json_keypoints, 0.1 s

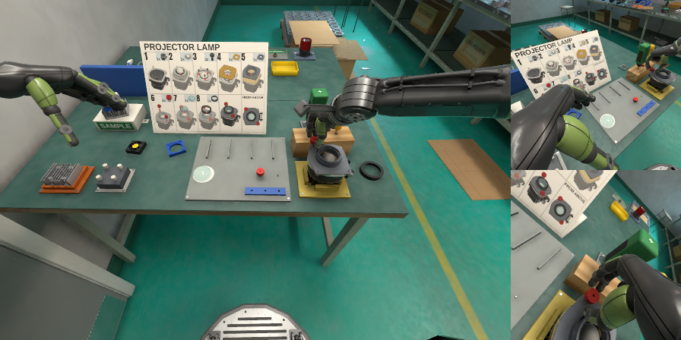R 561 -177 121, 0 0 -100, 100 8 0, 29, tips 15 25 124, 24 69 125, 6 69 125, -10 41 66, -22 39 60. L 440 293 287, -21 -54 -82, -93 36 1, 96, tips 15 12 123, 21 -106 124, 4 -106 125, -13 -107 122, -28 -104 102. Base. Head -1 51. Camera 99 0 553, 63 -1 -78, -2 -100 0
{"right": {"points": [560.1, -176.0, 241.3, 535.9, -178.5, 121.2, 585.1, -174.6, 121.4], "thumb": [14.5, 24.7, 123.9], "index": [24.2, 69.2, 125.2], "middle": [5.9, 69.0, 125.1], "ring": [-9.9, 40.6, 66.4], "little": [-21.5, 38.9, 59.7]}, "left": {"points": [466.0, 357.2, 385.3, 386.3, 313.8, 287.8, 494.5, 272.0, 286.9], "thumb": [15.0, 12.0, 123.1], "index": [21.1, -105.7, 124.2], "middle": [4.0, -106.2, 125.3], "ring": [-12.6, -106.9, 121.5], "little": [-28.1, -104.4, 102.2]}, "base": [0.0, 0.0, 0.000], "head": [-0.015, 0.887]}

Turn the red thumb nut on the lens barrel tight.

{"right": {"points": [560.8, -176.4, 240.8, 536.9, -178.5, 120.7, 585.8, -174.9, 120.9], "thumb": [14.6, 24.5, 123.9], "index": [23.2, 68.2, 125.2], "middle": [5.9, 68.0, 125.1], "ring": [-9.9, 40.7, 66.5], "little": [-21.3, 38.8, 59.7]}, "left": {"points": [466.0, 357.2, 385.3, 386.2, 313.9, 287.7, 494.4, 272.0, 286.9]}, "base": [0.1, 0.1, 0.000]}
